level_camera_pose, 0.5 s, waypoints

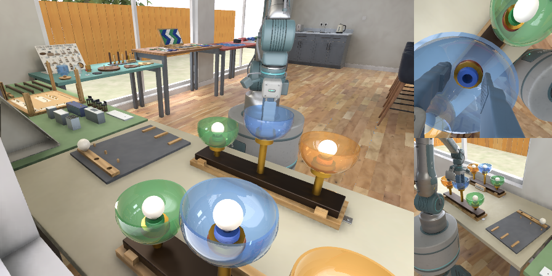R 181 287 681, 1 100 5, 20 -5 98, 62. Base. Camera 484, 0 44 90, 100 -1 0
R545572420501600505520495598062 B500500500

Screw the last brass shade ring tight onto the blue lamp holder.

R543572420499600506488494599062
